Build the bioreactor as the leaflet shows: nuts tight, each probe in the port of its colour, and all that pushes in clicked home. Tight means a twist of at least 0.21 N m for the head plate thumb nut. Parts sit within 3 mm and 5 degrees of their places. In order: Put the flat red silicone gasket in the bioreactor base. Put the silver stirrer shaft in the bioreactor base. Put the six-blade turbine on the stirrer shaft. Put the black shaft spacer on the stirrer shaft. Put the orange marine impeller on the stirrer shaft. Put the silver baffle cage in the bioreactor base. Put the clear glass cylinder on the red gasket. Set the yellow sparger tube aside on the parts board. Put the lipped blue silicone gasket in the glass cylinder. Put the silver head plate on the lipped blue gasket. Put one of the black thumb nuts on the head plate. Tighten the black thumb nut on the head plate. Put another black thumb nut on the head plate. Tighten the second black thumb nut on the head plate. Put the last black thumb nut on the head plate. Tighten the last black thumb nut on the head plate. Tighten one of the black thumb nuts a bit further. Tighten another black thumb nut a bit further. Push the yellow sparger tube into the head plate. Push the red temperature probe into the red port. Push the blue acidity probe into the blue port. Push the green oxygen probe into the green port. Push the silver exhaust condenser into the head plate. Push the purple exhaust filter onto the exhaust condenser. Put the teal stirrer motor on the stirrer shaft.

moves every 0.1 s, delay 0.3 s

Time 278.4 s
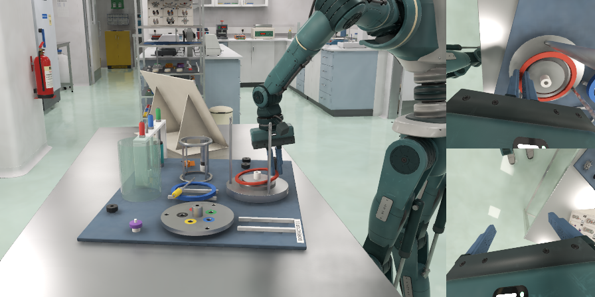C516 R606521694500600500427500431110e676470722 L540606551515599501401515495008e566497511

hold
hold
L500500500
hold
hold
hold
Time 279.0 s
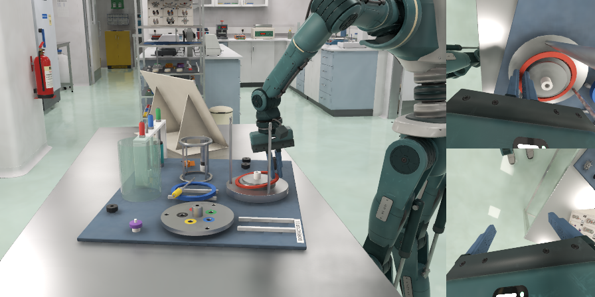C516 R606521694500600500427500431110e676470722 L540607551515599501401515495008e565498512

L500500500500500500514
L500500500500500500512
hold
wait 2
L499495500
L499486500
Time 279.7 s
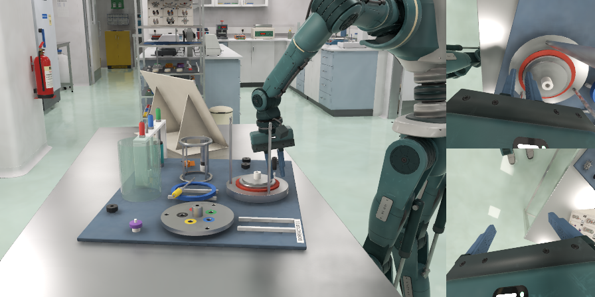C516 R607521694500600500427500431110e676470722 L541607551515599501401515495020e565498512

L500476500
L501469500
L500466499
L500466499
L500467500e519496491
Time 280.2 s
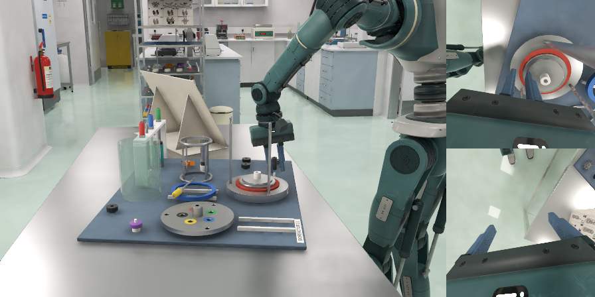C516 R606521694500600500427500431110e676470722 L540597551514599501401514495020e571495509

L500467500500500499500
L500466500
L500466500
L500466500
L500466500
